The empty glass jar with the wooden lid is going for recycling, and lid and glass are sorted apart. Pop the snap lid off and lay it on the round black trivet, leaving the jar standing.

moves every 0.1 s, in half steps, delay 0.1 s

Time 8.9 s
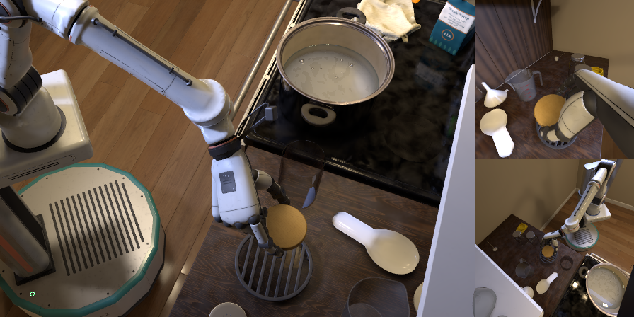C558 R519745362558581490482500402063t521510677i521625678m509564589r486560580l469559572e393657439

R494596487498524498500
R495586491500522500500
R495566495500514500500
R496548497
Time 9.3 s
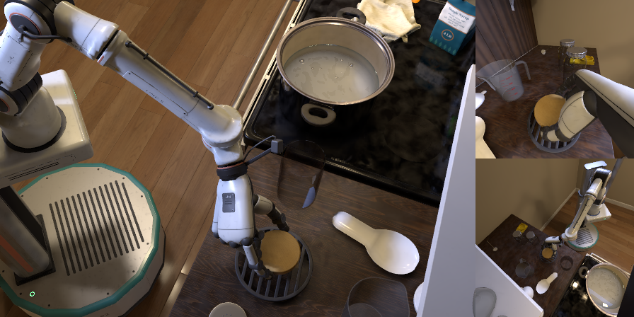C558 R518765358556581480466501406063t521510677i521625678m509564589r486560580l469559572e405664435

R496522499
R496504501
hold
hold
R498498500
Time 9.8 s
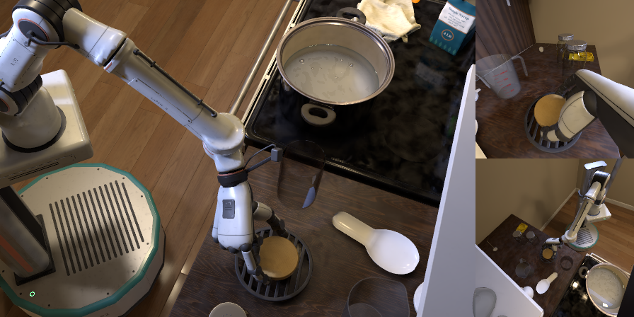C558 R518770358556580479465500406063t521510677i521625678m509564589r486560580l469559572e408666434

R498502500t500520499i502479499r500501499
R498506500
R498508502
R498508502
R498508502
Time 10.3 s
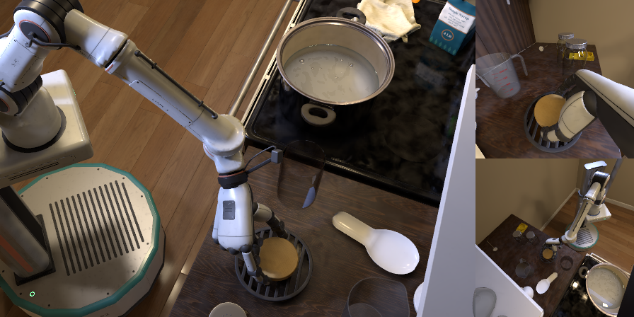C558 R518771358556581479465500406063t520510677i521625678m509564589r486561579l469559572e408667434

R498508500
R498508500
R498498500
R498496502
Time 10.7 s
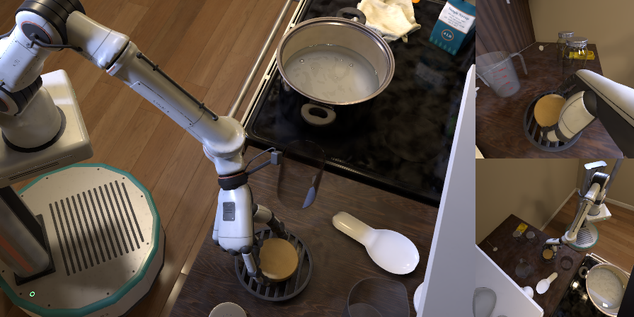C558 R518773358556580479465500406063t521510677i522624678m509564589r486561579l469559572e409667434

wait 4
Rt501513500i501488500
Rt500502500i500498500
Rt500499500i500501500
Rt500498500i500501500
Rt500498500i500501500
Rt500498500i500502500
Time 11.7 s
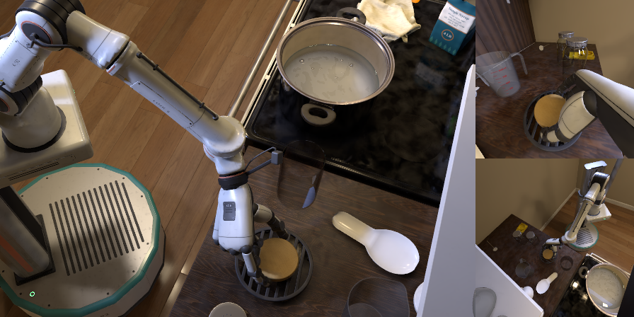C558 R518772358556581479465500406068t521507677i522627678m509564589r486561579l469559572e409667434

Rt500497500i500503500
Rt500498500i500502500m500499502r500499502l500499502
R496492501t500496500i500503500m500499508r500496505
R494478501t501491500i500508500m500497511r500497509l501497507
R488460504t501486500i500513500m499498510r500499506l501499504
R483442506t501485499i500511500m499500507r500500504l501498507
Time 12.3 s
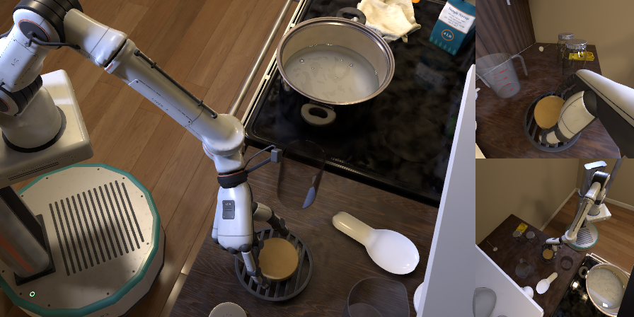C558 R518770358556580479465500406078t521498677i521635678m509561599r486557587l469557577e408666434

R475428509t500489498i500510498m500501504r500500503l501499506
R465420513m500501503r500500503
R462422515r500500503
R465436513m500500501r500500503l500500501
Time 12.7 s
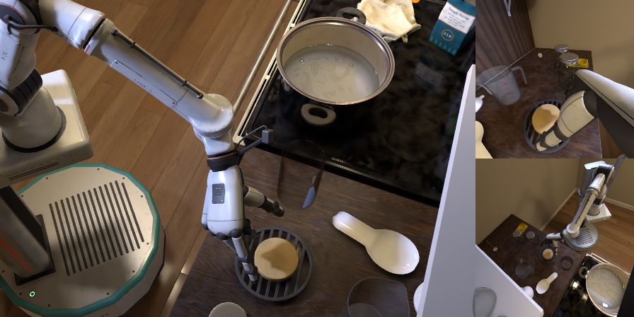C558 R512754360556580479465500406099t521485675i521648676m509562605r486557591l470556584e399660438

R473456510
R487480506
R496494503r500500501
hold
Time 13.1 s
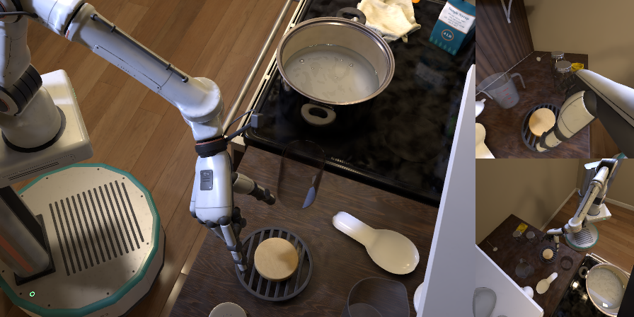C558 R507747362556580479465500406099t521485675i521649676m509562605r486557593l469556584e391656441

hold
hold
hold
hold
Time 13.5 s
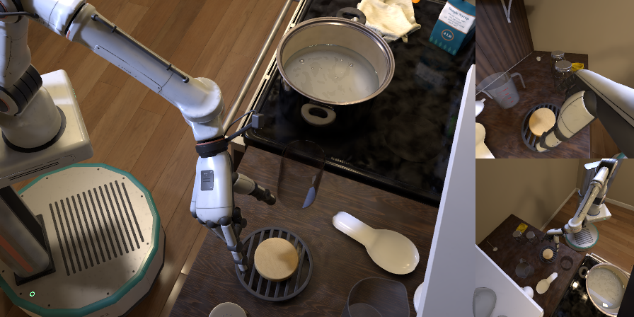C558 R508747361556580479465500406099t521485675i521649676m509562605r486557594l469556584e391656441

hold
hold
hold
hold
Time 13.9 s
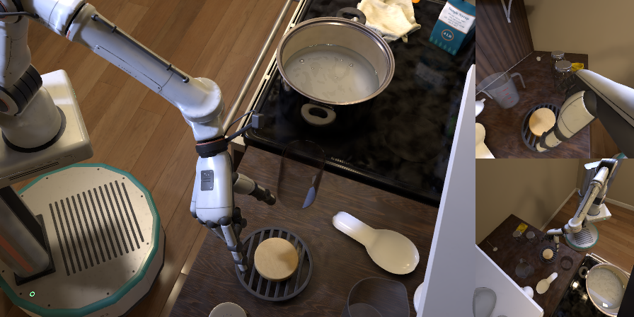C558 R508747361556580479465500406099t521485675i521649676m509562605r486557594l469556584e391656441

done
